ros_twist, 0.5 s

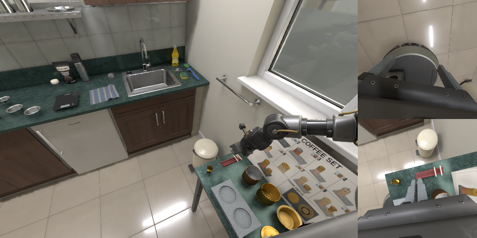R 497 -396 972, 37 6 -93, 17 -99 0, 4. L 15 312 523, 11 -2 -99, 97 -21 11, 110. Base. Camera 132 -17 1621, 71 -16 -69, -22 -98 0

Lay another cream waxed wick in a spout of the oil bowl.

right_twist: {linear: {x: -0.001, y: -0.002, z: 0.000}, angular: {x: 0.00, y: 0.00, z: 0.00}}
right_gripper: {position: 0.000}
left_twist: {linear: {x: 0.000, y: 0.000, z: 0.000}, angular: {x: 0.00, y: 0.00, z: 0.00}}
left_gripper: {position: 0.110}
cmd_vel: {linear: {x: -0.044, y: 0.003}, angular: {z: -0.291}}
